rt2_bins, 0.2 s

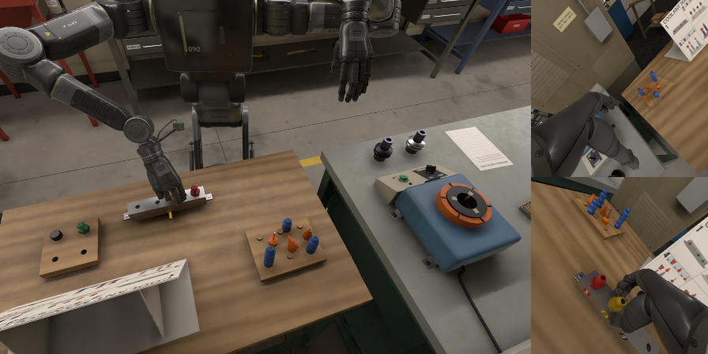R 441 -101 898, 0 0 -100, 84 55 0, 34, tips 15 23 124, 24 71 125, 7 72 125, -10 40 66, -22 39 60. L 335 351 1223, 0 0 -100, -100 0 0, 96, tips 15 12 123, 21 -106 124, 4 -106 125, -13 -107 122, -28 -104 102. Base. Camera 967 97 1640, -62 9 -78, 7 100 6

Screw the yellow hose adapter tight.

0 128 128 128 128 128 128 173 128 130 128 128 127 128 128 125 128 128 128 128 128 128 128 128 128 128 128 128 128 0 128 128 128 128 128 128 128 128 128 128 128 128 128 128 128 128 128 128
